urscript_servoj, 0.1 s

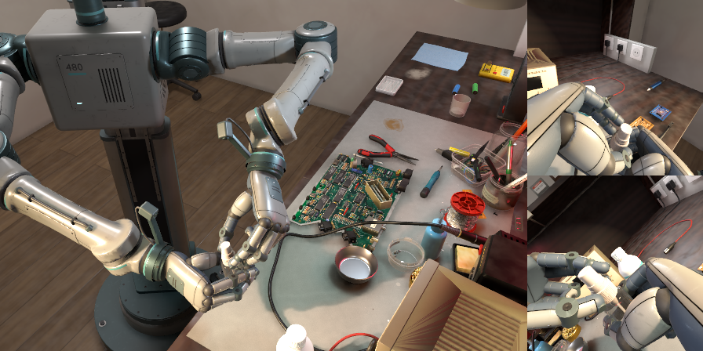R joints 77 -3 88 55 -2 -8 -9, 602 317 103, -23 96 -14, 97 23 -2, 0, tips 14 37 119, 24 54 121, 6 49 121, -8 29 63, -17 31 56. L joints 153 83 30 114 65 39 -108, 600 290 153, 38 -60 -70, -88 -48 -7, 27, tips 15 -27 122, 23 -70 123, 7 -67 123, -9 -32 78, -18 -32 70. Torso joints 732. Camera 1054 307 694, -76 6 -65, 7 100 0
servoj([1.3463, -0.0494, 1.5445, 0.9670, -0.0374, -0.1447, -0.1566]) # right
rq_move(255) # right
set_thumb([0.014, 0.037, 0.119]) # right
set_index([0.024, 0.054, 0.121]) # right
set_middle([0.006, 0.049, 0.121]) # right
set_ring([-0.008, 0.029, 0.063]) # right
set_little([-0.017, 0.031, 0.056]) # right
servoj([2.6659, 1.4424, 0.5229, 1.9813, 1.1394, 0.6809, -1.8856]) # left
rq_move(181) # left
set_thumb([0.015, -0.027, 0.122]) # left
set_index([0.023, -0.070, 0.123]) # left
set_middle([0.007, -0.067, 0.123]) # left
set_ring([-0.009, -0.032, 0.078]) # left
set_little([-0.018, -0.032, 0.070]) # left
set_torso([0.732])

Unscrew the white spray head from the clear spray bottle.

set_thumb([0.019, 0.067, 0.106]) # right
set_index([0.020, 0.037, 0.114]) # right
set_middle([0.004, 0.036, 0.115]) # right
set_little([-0.017, 0.031, 0.057]) # right
servoj([2.6648, 1.4391, 0.5233, 1.9828, 1.1369, 0.6804, -1.8795]) # left
rq_move(200) # left
set_thumb([0.015, -0.030, 0.122]) # left
set_index([0.023, -0.067, 0.123]) # left
set_middle([0.007, -0.061, 0.123]) # left
set_ring([-0.009, -0.031, 0.077]) # left
set_little([-0.018, -0.033, 0.071]) # left
